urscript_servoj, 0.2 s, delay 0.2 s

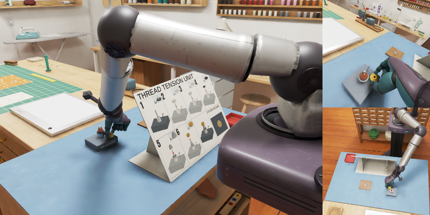R joints -32 78 -40 78 -11 12 117, 696 -24 50, 36 10 -93, 31 -95 2, 12, tips 15 28 124, 15 65 125, 7 44 66, -10 42 59, -22 41 54. Torso joints 854. Base. Camera -49 541 546, 60 -70 -39, -76 -65 -1
servoj([-0.5519, 1.3689, -0.6932, 1.3664, -0.1889, 0.2116, 2.0432])
rq_move(223)
set_thumb([0.015, 0.028, 0.124])
set_index([0.015, 0.065, 0.125])
set_middle([0.007, 0.044, 0.066])
set_ring([-0.010, 0.042, 0.059])
set_little([-0.022, 0.041, 0.054])
set_torso([0.854])
set_base([0.000, 0.000, 0.0000])

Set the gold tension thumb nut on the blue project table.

servoj([-0.5564, 1.3587, -0.6951, 1.3809, -0.1893, 0.2079, 2.0404])
rq_move(255)
set_thumb([0.015, 0.032, 0.123])
set_index([0.016, 0.061, 0.124])
set_ring([-0.010, 0.042, 0.058])
set_base([0.000, 0.000, -0.0001])
